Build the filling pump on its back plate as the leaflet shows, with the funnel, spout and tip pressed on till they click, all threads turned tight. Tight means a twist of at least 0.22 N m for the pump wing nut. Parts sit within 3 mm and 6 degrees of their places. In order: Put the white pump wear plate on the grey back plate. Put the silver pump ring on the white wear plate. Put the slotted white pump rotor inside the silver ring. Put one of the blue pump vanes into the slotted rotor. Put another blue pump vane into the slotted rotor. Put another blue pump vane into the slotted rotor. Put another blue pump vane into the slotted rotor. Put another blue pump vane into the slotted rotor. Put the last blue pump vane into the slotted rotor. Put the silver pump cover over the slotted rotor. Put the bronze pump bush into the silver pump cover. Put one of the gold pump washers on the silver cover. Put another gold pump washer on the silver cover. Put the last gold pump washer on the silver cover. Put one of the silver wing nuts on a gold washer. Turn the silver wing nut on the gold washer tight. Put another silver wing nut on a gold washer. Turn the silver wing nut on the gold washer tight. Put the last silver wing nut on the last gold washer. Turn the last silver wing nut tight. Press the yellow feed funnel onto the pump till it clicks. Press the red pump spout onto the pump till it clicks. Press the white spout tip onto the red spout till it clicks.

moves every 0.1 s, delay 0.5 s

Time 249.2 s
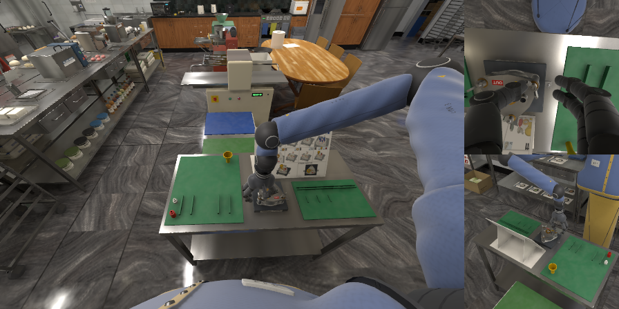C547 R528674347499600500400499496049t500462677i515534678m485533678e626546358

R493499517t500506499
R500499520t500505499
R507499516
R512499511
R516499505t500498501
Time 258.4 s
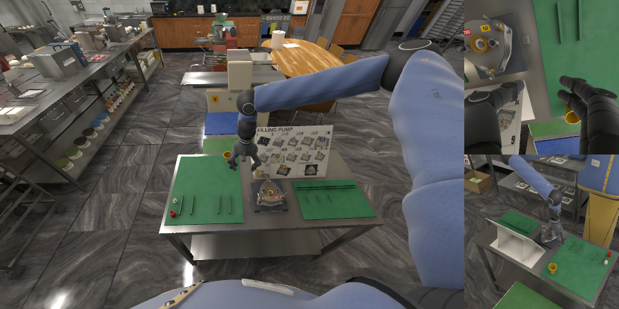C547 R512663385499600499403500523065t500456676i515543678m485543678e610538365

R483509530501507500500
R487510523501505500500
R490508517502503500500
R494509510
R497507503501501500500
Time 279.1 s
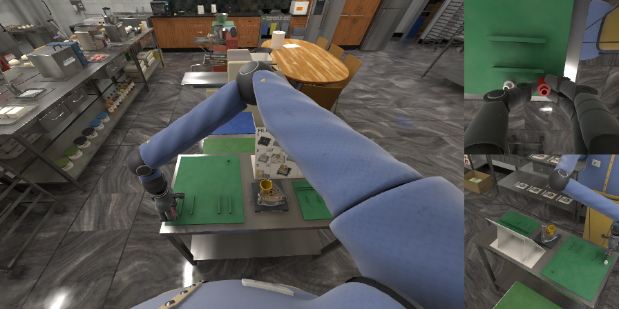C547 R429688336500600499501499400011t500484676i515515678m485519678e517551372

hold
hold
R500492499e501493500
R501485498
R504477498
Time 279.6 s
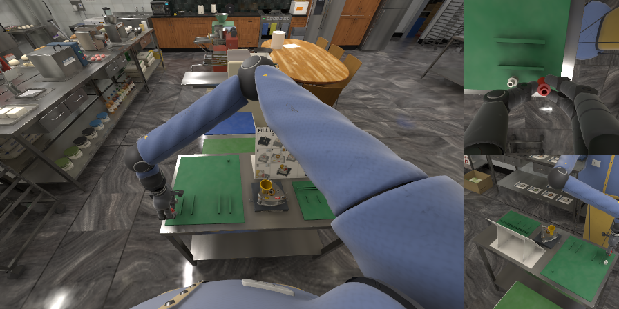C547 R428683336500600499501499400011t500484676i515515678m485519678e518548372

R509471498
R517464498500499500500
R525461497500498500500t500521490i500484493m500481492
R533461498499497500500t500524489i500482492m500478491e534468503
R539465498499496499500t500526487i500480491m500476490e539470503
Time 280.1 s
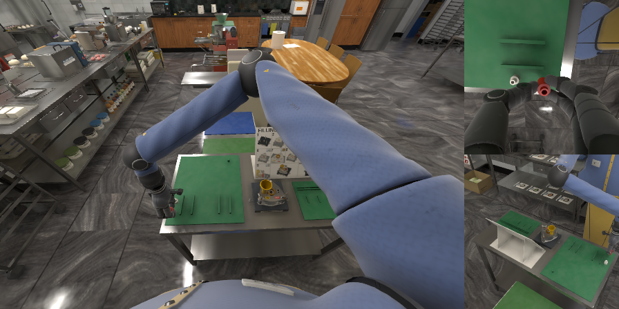C547 R429680336500600499501499400011t500484676i515515678m485519678e518544372

R543469498499495499500t500528486i500479490m500475489e545475503
R545473498499494499500t500527486e548477502
R546477499499494499500
R547480500499494499500
R549482501499494499500
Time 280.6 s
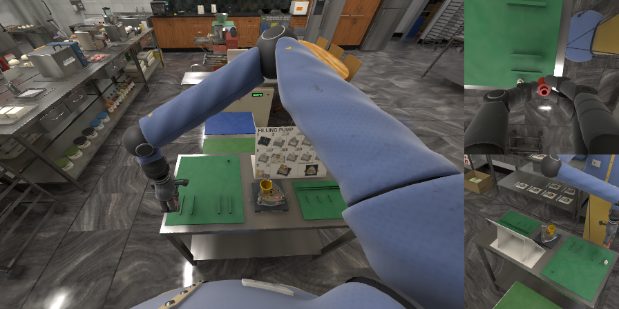C547 R440661335499600500504500400011t500484676i515515678m485519678e531530373

R550485503499494499500e555485494
R549488504499493499500
R549489505499493499500
R551491507499493499500t500525488i500481491m500477490
R550494509499493499500t500526487m500476490e560495485
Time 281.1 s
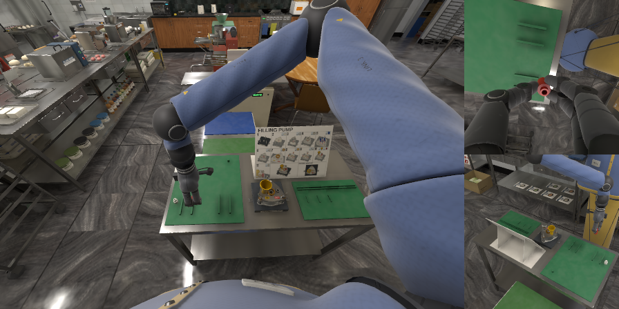C547 R464647335499600499514499401010t500484676i515515677m485519678e556518373

R550496511499493499500t500525488m500477490e559496482
R549498512499494499500t500522489i500483492m500479491e558500480
R550500513500494499500t500523489m500478491e559505478
R549503514500493499500t500526487i500481491m500476490e556505476
R547506516500493499500t500527486i500479490m500475489e553509476
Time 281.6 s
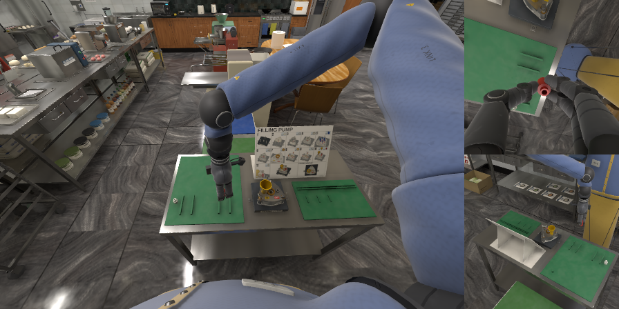C547 R492641338499600498527498404010t500484676i515515677m485519678e587512368

R546509517499494499500e550511475
R546513517499494499500e546513475
R543517517500494499500e541516477
R540522517500495499500e535519480
R535527515500496500500e528522483
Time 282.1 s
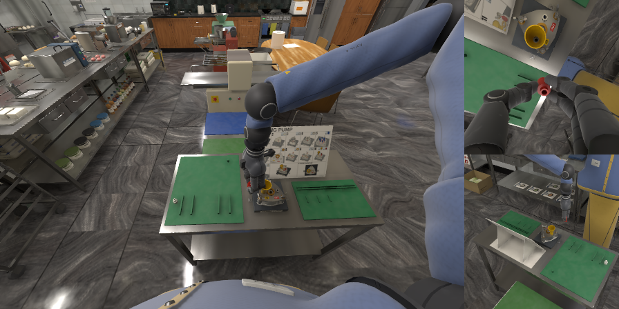C547 R520641345500600496539497408010t500484676i515515677m485519678e618512356

R525528512e519520489
R518529508501499499500
R511526505501499499500
R505521502
R501514500
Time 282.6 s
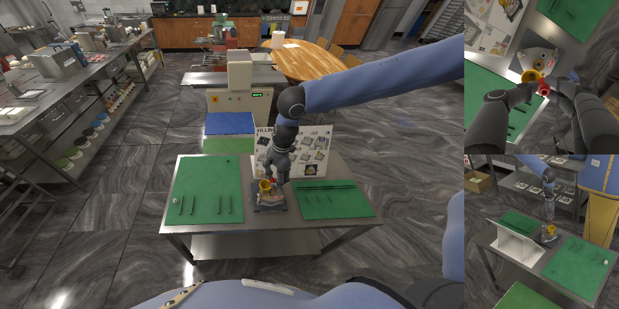C547 R545650355500600494549495413010t500484676i515514677m485519678e641520344

R500509499t500522490i500483493m500478491
R499504499t500518492i500486494m500481492
hold
hold
hold
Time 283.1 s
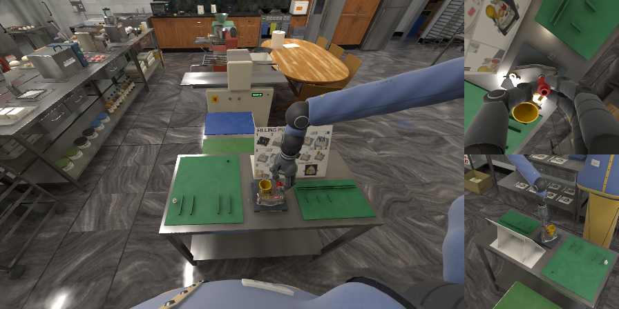C547 R554665359500600494552495415010t500484676i515514677m485519678e646529341

hold
hold
hold
R498498499
hold
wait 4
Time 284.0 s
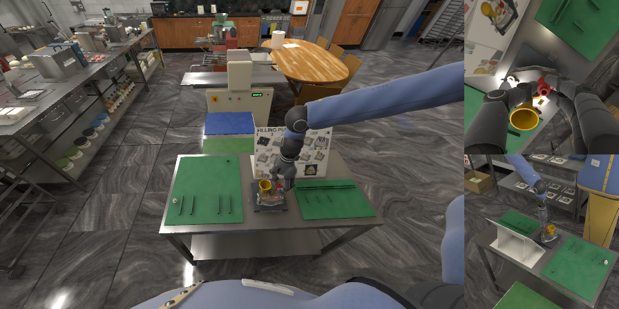C547 R554668360500600495552495415010t500484676i515515677m485519678e646531342

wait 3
R499502499501500500500
R499505499
R499505498501499501500
R498503498
R499502498500500500500
R499502499
hold
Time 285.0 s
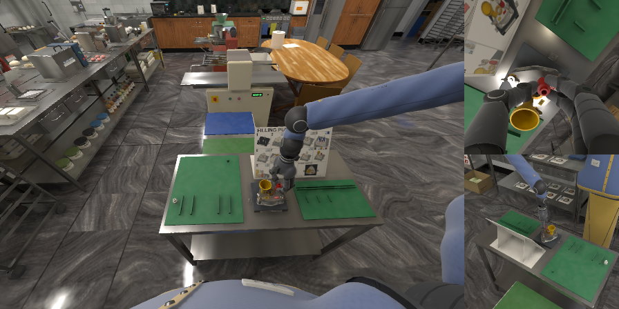C547 R554669360500600496552496415010t500484676i515515677m485519678e646532342

hold
hold
hold
hold
R499501499t500520491i500485494m500479491
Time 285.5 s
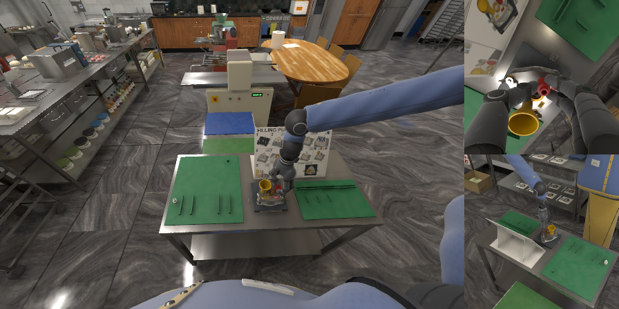C547 R554671360500600496552497415010t500484676i515515677m485519678e647534342

R499504499t500521491
R499505499
R498505499i500484493
R499507499t500522489i500483492m500478490e499503501
R499509499t500526487i500481491m500475489
R499510499t500530484i500478490m500476490
R499513499t500531483i500477490m500474490
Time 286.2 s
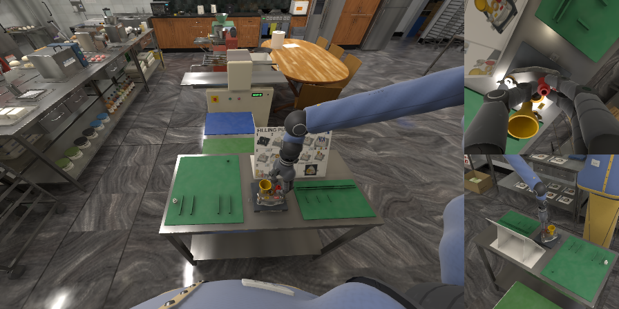C547 R554673360500600496552497415010t500484676i515515677m485519677e647535342

R499515499
R499516498
hold
hold
hold
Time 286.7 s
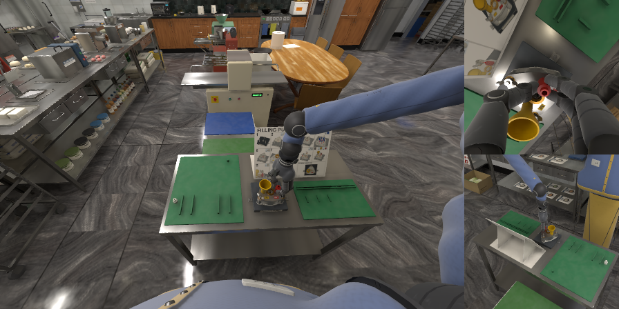C547 R554674361500600496552497415009t500485675i515514676m485519677e646535344

R500512498
R500508498
R500504497
R500500497
R499498498
R499496498
R499496498
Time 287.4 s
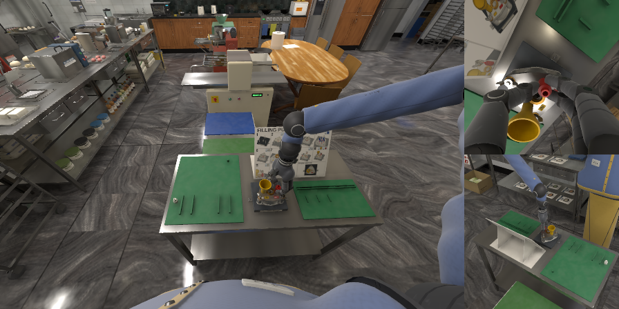C547 R554674361500600495552496415008t500486674i515515676m485519677e646535344

hold
hold
hold
hold
R499499498
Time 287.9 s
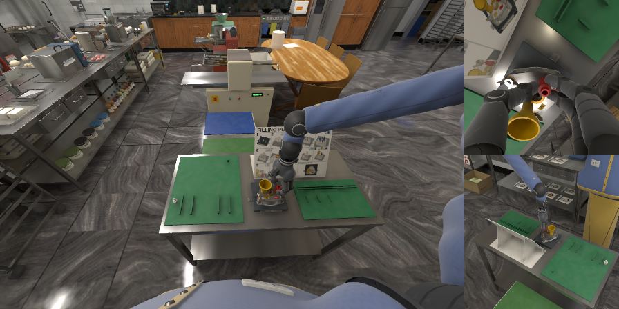C547 R554673360500600495552496415009t500485675i515515677m485519678e646534343

R499500498t500524488i500482492m500480491
R499501498t500508497i500494498m500493498
Rt500499500i500501500m500501500
Rt500498500i500502500m500502500
R499501499t500498500i500503500m500503500
Rt500497500i500504500m500504500
Rt500493500i500508501m500506500
Rt500493501i500509501m500505500
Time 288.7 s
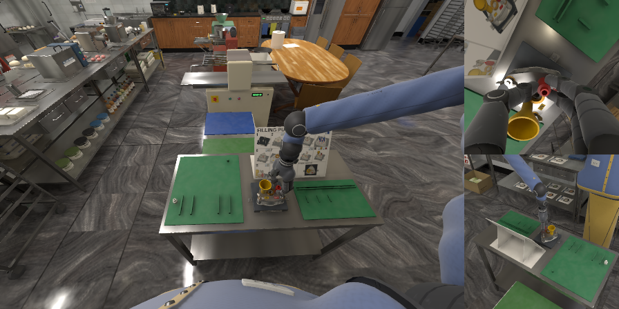C547 R554673360500600496552497415011t500484676i515515677m485519678e646535343

Ri500505501m500501500
hold
R499497499
R499492499i500499500
R499485499i500499500
R497475498i500500499e502484495
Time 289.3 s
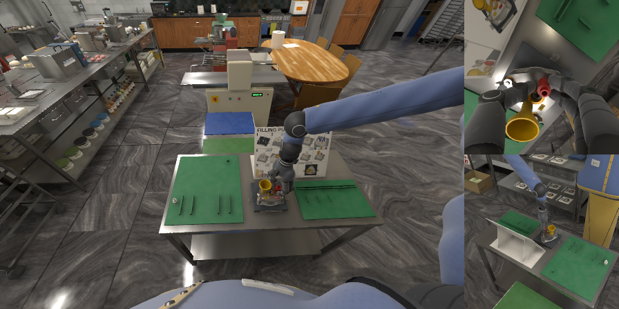C547 R554673360500600496552497415026t500476676i515523678m485526678e646535343

R493467498i500501500
R483462499500501500500i500501500
R471462497500503500500
R459467497500504499500e472478518
R451475498500505499500e460482525
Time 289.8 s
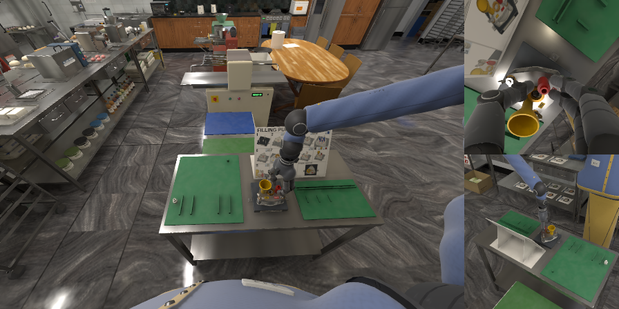C547 R554670360500600496552497415028t500474677i515525678m485525678e647533342

R446482497500506500500e457488526
R445487496500507500500e455494526
R446491496500507500500e456496524
R445495496500507500500e452500524
R444498496501507500500e451502523
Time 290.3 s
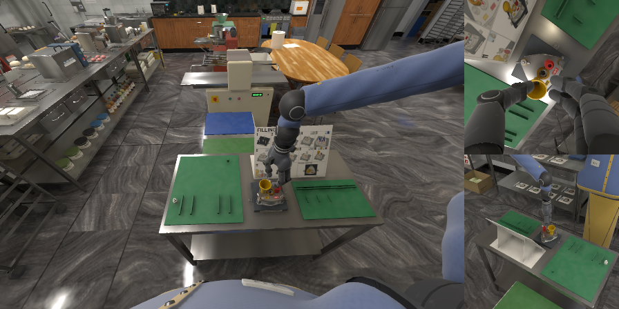C547 R542652359500600497549497413028t500474677i515525678m485525678e638521346

R444500496501507501500e451504520
R444502496501507501500
R445504496500507500500
R445506496501507500500
R446508496501507501500e449511511
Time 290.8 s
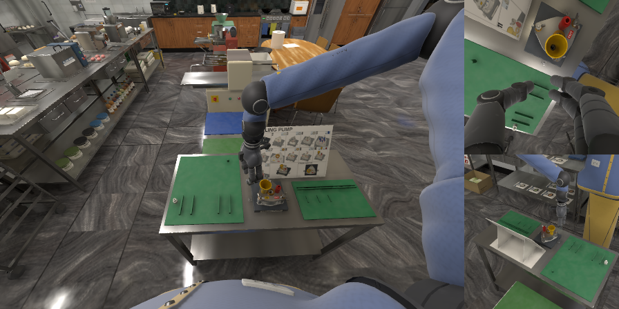C547 R514646358500600497537497407028t500474677i515525678m485525678e611516361

R446510496501507501500e450512509
R447512496501506501500e450515507
R446514496501506501500
R448516496501507500500
R450520496501507500500
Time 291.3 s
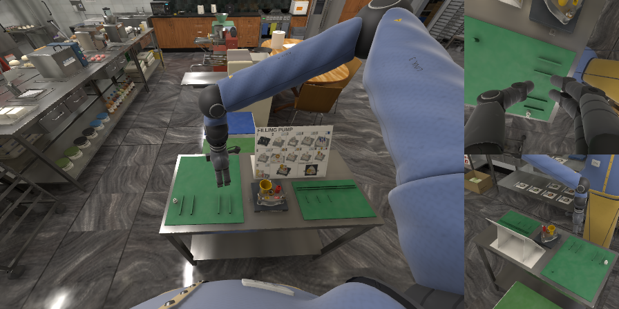C547 R484648357501600498525497403028t500474677i515525678m485525678e581519371

R450523496501506501500
R453526497501505501500e456524498
R458528497501504501500e459522496
R465530497501503501500e466526496
R474530498501502501500e476527497
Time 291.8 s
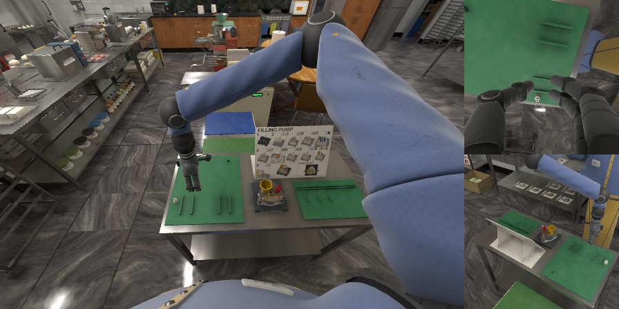C547 R455655355501600498512498401028t500474677i515525678m485525678e552527375

R483527499501502501500
R491523499
R497517499
R499511498
R500504499
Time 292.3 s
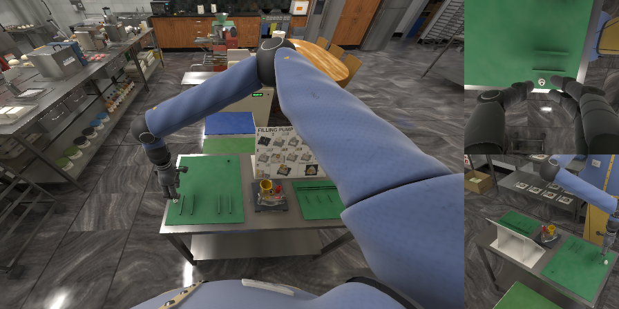C547 R431670354500600498503498400028t500474677i515525678m485525678e528540374

hold
hold
hold
hold
hold
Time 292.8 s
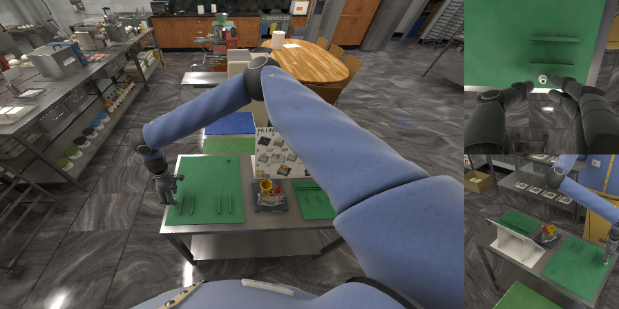C547 R426682354500600499501499400028t500474677i515525678m485525678e522549373

hold
R501500499
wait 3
R500506499
R500514498
R500518498
